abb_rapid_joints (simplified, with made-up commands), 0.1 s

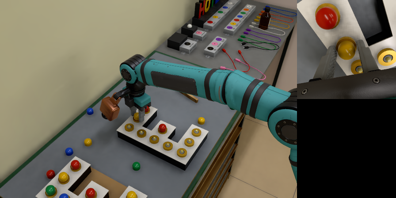R joints 4 24 82 0 74 -83, 887 -55 72, 0 0 -100, -98 19 0, 37. Camera 309 613 927, 46 -59 -66, -80 -60 -2
MoveAbsJ [3.8,24.0,81.5,0.0,74.1,-82.8], v10, fine, tool0;
g_MoveTo 37.4;

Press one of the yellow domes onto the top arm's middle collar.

MoveAbsJ [3.8,23.8,80.8,0.0,75.0,-82.8], v40, fine, tool0;
